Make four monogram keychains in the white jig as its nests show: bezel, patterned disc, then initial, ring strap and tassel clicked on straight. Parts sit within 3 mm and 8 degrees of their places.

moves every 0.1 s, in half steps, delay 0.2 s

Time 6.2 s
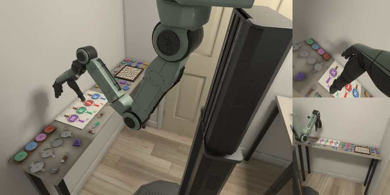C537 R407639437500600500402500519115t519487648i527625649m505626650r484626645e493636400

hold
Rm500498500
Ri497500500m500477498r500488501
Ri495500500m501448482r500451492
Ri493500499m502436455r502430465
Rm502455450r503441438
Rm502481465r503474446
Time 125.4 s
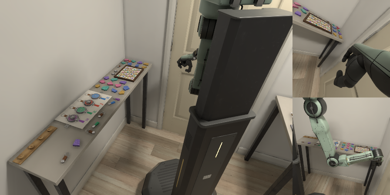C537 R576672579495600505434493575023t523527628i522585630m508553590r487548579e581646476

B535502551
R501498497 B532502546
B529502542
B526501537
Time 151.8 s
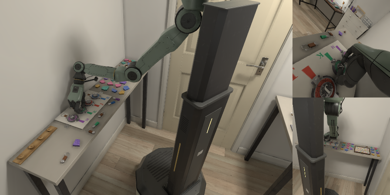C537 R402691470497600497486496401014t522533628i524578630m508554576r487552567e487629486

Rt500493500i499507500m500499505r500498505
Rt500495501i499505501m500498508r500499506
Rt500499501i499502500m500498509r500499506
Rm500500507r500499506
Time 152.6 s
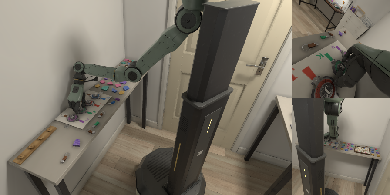C537 R402691470497600497486496401023t522527629i523585630m508552588r487549578e487629486

R501492502m500500501
R500480500t500501500
R501470487501508502500t500504500i500496500
R504464465501520502500t500505500i500495500
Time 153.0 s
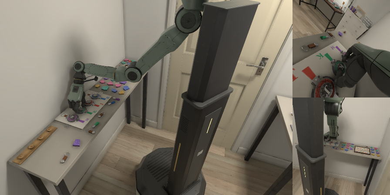C537 R402689470497600497486496401023t522527629i523585630m508552589r487548580e487629486

R507474442502534504500
R509492426502544505500i501495501
R511504416502548505500t500501500
R511506415501550508500t500502500i500498500
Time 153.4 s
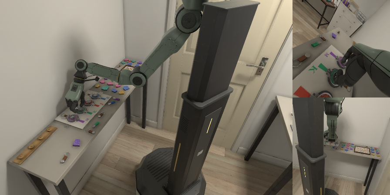C537 R403683461494600499468497405016t522532629i523580630m508552590r487548580e494634482

R511504415501550508500t500503500
R511504415503550507500t500502499i500497499m500500499r500500499
R509504417505548507500t500499500i500499500m499500500r500501500
R508504420504546505500t499500500i500501500
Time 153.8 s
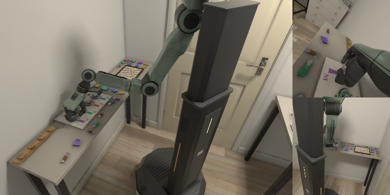C537 R405684443490599504435497424012t522534629i523578631m508552590r487548580e509643472

R507504421504544505500t500501500r500500501
R507506421504544505500i500501500
R507504422504546505500
R507504422506546504500
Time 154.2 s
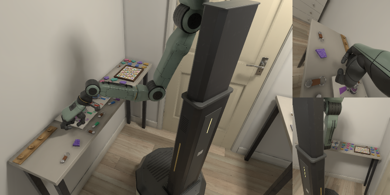C537 R406685427490599510415497447011t522535629i523578630m507552589r487549580e517645464

R507504421506546504500
R505502417506546504500
R508502418507546501500
R507502427506542499500
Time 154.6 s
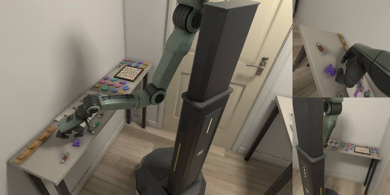C537 R408686408492598518401495484011t522535628i523578630m507552589r487548580e515643453

R504502439504536500500
R503502457503526501500
R501500473503516501500
R501500488
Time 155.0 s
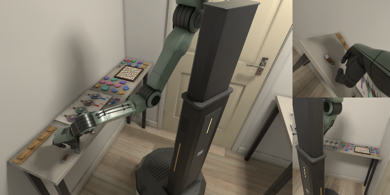C537 R410687393498597524401495513010t522535628i523578630m507552589r487548580e508635437

hold
hold
hold
hold
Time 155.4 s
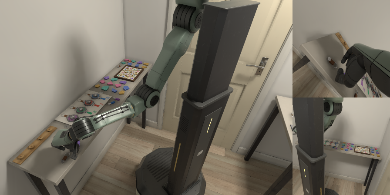C537 R410687391499597525402495518010t522535628i523578630m507552589r487548580e505632433

R496504491
R490510482
R483520470
R482528464
